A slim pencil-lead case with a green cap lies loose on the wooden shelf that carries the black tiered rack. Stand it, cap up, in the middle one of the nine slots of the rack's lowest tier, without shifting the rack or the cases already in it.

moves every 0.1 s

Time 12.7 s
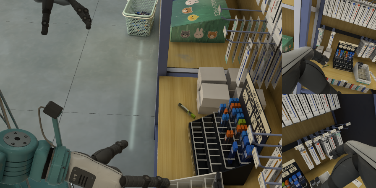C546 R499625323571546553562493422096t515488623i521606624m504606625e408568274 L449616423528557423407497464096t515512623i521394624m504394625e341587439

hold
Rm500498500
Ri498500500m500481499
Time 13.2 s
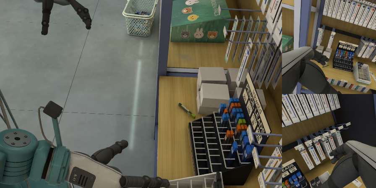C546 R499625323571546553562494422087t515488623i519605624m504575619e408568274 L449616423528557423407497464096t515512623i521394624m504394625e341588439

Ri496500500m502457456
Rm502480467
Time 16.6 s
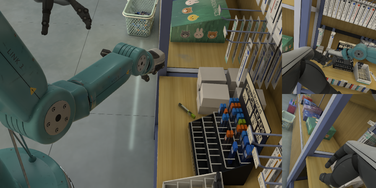C546 R509656420503598519566484573008t515530624i515563625m506544575e457594329 L449616423528557423407497464096t515512623i521394624m504394625e341588438

R545493499470501486500e526487537
R544485496473504486500e523486533
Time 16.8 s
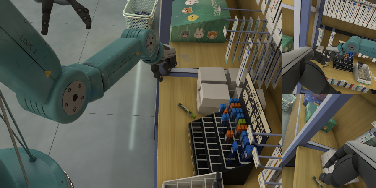C546 R519654418513599498566493575008t515530624i515563625m506544575e463591337 L449616423528557423407497464096t515512623i521394624m504394625e341587438

R540480495477505486500
R535477494482506487500
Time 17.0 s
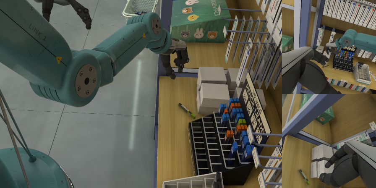C546 R528649417522596482568498573008t515530624i515563625m506544575e467588343 L449616423528557423407497464096t515512623i521394624m504394625e341587438

R527479494487505490500
R518484496491504493500
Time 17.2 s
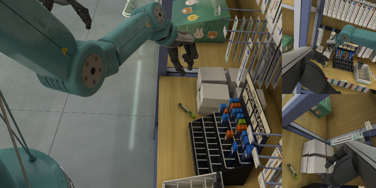C546 R533645415527592473571499570008t515530624i515563625m506544575e470586347 L449616423528557423407497464096t515512623i521394624m504394625e341587438

R510491498494503496500
hold
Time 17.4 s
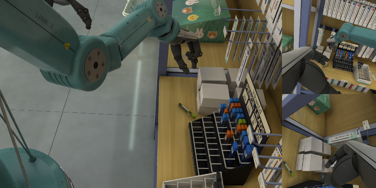C546 R535643415529591469572500569008t515530624i515563625m506544575e471585349 L449616423528557423407497464096t515512623i521394624m504394625e341587438

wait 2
R500500500
R500501500 L500501500
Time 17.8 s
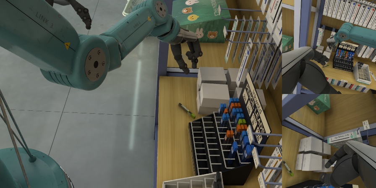C546 R535644415529591469572500569008t515530624i515563625m506544575e471585349 L449616423528557423407497464096t515512623i521394624m504394625e341587439

R500506500e499507499 L500505500e500503503
R500514499e497516500 L500512500e499509506
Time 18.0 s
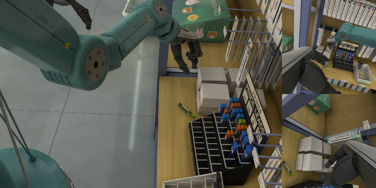C546 R535644415529591469572500569008t515530624i515563625m506544575e471586349 L449617423528557423407497464096t515512623i521394624m504394625e341588439

R499522499e496524501 L500520500e499516508
R500526500e496527502 L500525500499500501500e500519507
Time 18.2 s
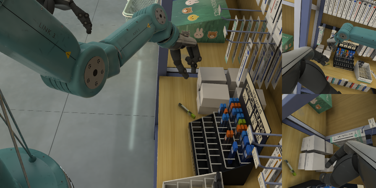C546 R535649414529591469572501569008t515530624i515563625m506544575e470590349 L449621423528557423407497464096t515512623i521394624m504394625e341591440

R500527501e496527502 L500527500e500520506
R500525501e497527502 L500525500500500500500e500519506
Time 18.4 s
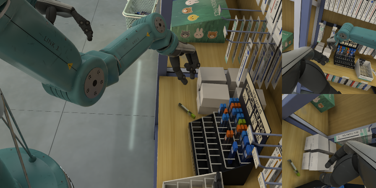C546 R535655414529591469572501569008t515530624i515563625m506544575e469596350 L449627423528557422407495464096t515512623i521394624m504394625e341595442

R500521500e498527501 L500522500e499519506
R500521499e498527500 L500521500e499519506
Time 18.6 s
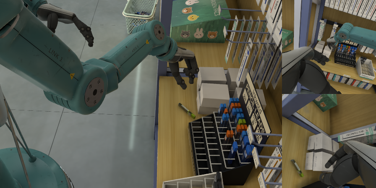C546 R535660414529591469572501569008t515530624i515563625m506544575e469602350 L449632423528557422407496464096t515512623i521394624m504394625e341599443

R500520500e497526500 L500520500e499519506
R500520501e497526501 L500520500e499518506
